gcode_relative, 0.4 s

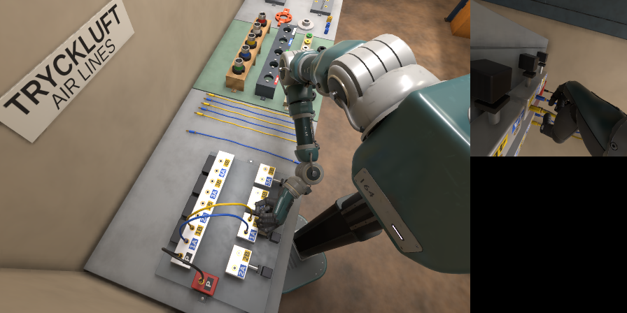R 238 -115 100, 86 -27 -42, 31 95 3, 7, tips 17 31 107, 18 64 108, 6 43 74, -10 40 66, -21 39 59. Base. Camera 366 25 821, -18 -45 -88, -94 35 2

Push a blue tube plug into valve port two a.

G91 G1 X-9.4 Y2.5 Z8.1
